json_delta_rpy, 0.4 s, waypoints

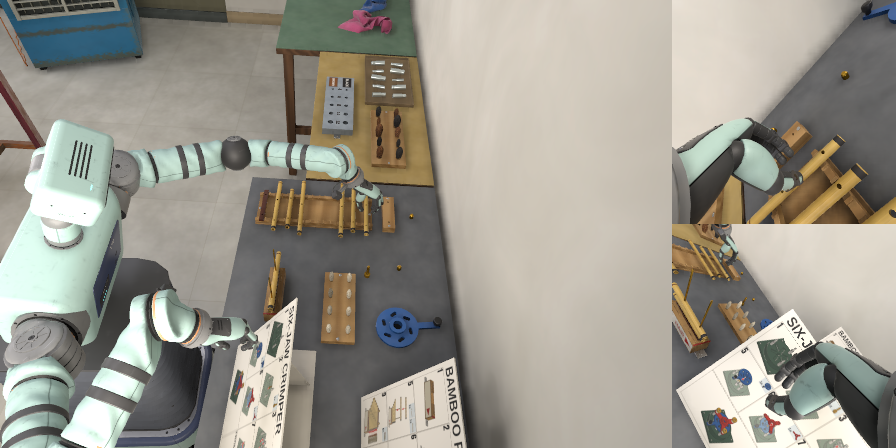R 448 -203 238, 0 0 -100, 98 19 0, 19, tips 12 24 104, 18 55 105, 3 56 105. L 761 289 61, 0 0 -100, -100 6 0, 19, tips 12 -23 105, 18 -55 105, 3 -55 105. Base. Camera 594 -561 1063, 6 62 -78, 100 -3 5

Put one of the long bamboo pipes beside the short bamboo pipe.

{"right": {"thumb": {"thumb_x": 0.2, "thumb_y": 0.3, "thumb_z": 0.1}, "index": {"index_x": 0.0, "index_y": -0.2, "index_z": 0.0}, "middle": {"middle_x": 0.0, "middle_y": -0.4, "middle_z": -0.1}}, "left": {"position": {"x": -0.7, "y": -1.7, "z": -32.6}, "rotation": {"roll": 0.0, "pitch": 0.1, "yaw": -0.5}, "thumb": {"thumb_x": 0.2, "thumb_y": -0.3, "thumb_z": 0.0}, "index": {"index_x": 0.0, "index_y": 0.3, "index_z": 0.0}}, "base": {"forward": -0.3, "left": 0.0, "turn_left": 0.0}}
